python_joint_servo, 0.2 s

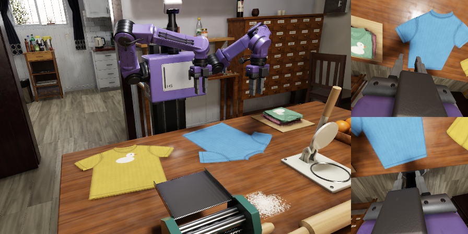R joints 138 14 72 110 108 88 -129, 337 30 223, 0 -1 -100, 9 -100 1, 32. L joints 143 44 45 102 -25 -99 76, 487 234 225, -1 0 -100, 9 -100 0, 32. Torso joints 642. Base. Camera 1381 -471 531, -88 31 -35, 35 94 -5
right.servo_j([2.406, 0.246, 1.261, 1.922, 1.880, 1.542, -2.254])
right.gripper.move(0.032)
left.servo_j([2.504, 0.771, 0.793, 1.782, -0.437, -1.726, 1.333])
left.gripper.move(0.032)
torso.move(0.642)
base.move(0.000, 0.000, 0.000)

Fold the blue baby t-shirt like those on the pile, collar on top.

right.servo_j([2.330, 0.083, 1.281, 1.870, 1.863, 1.437, -2.140])
left.servo_j([2.442, 0.799, 0.756, 1.786, -0.538, -1.638, 1.306])
